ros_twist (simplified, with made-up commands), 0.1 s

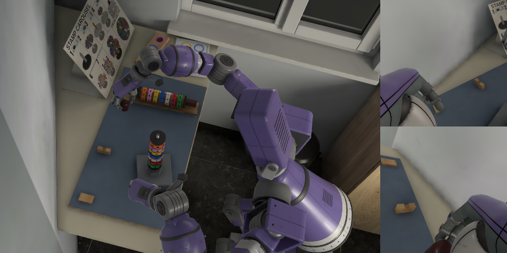R 679 -179 143, 1 0 -100, 76 65 0, 26, tips 15 26 124, 24 66 126, 6 67 125, -10 42 56. L 499 186 247, -5 -34 -94, -99 14 0, 38, tips 15 -11 124, 15 -83 125, 6 -44 74, -10 -40 66. Base. Camera 390 740 1539, 2 -54 -84, -97 -21 12

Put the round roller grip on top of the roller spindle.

right_twist: {linear: {x: -0.119, y: 0.123, z: 0.164}, angular: {x: 0.02, y: 0.04, z: 0.38}}
right_gripper: {position: 0.011}
right_thumb: {thumb_x: 0.000, thumb_y: 0.000, thumb_z: 0.000}
right_index: {index_x: 0.000, index_y: 0.000, index_z: 0.000}
right_middle: {middle_x: 0.000, middle_y: 0.000, middle_z: 0.000}
right_ring: {ring_x: 0.000, ring_y: 0.000, ring_z: 0.000}
left_twist: {linear: {x: 0.000, y: 0.000, z: 0.000}, angular: {x: 0.00, y: 0.00, z: 0.00}}
left_gripper: {position: 0.037}
left_thumb: {thumb_x: 0.000, thumb_y: 0.000, thumb_z: 0.000}
left_index: {index_x: 0.000, index_y: 0.000, index_z: 0.000}
left_middle: {middle_x: 0.000, middle_y: 0.000, middle_z: 0.000}
left_ring: {ring_x: 0.000, ring_y: 0.000, ring_z: 0.000}
cmd_vel: {linear: {x: 0.000, y: 0.000}, angular: {z: 0.00}}
